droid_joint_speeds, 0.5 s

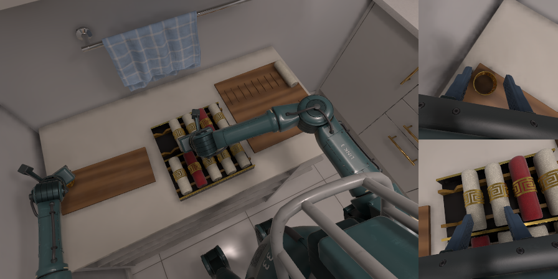R joints 94 4 -104 84 -121 73 90, 560 46 96, 58 -1 -81, -2 -100 0, 54. L joints 65 62 -67 70 60 -51 -150, 630 517 78, 62 18 -77, 29 -96 0, 55. Torso joints 324. Base. Camera 168 171 893, 40 -20 -90, -44 -90 0

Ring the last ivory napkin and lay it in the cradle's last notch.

[0.10, 0.65, -0.11, 0.37, 0.00, -0.22, -0.22, 0.51, 0.07, 0.01, -0.10, 0.00, 0.04, 0.02, 0.01, 0.50, -0.006, 0.000, 0.000, 0.000]
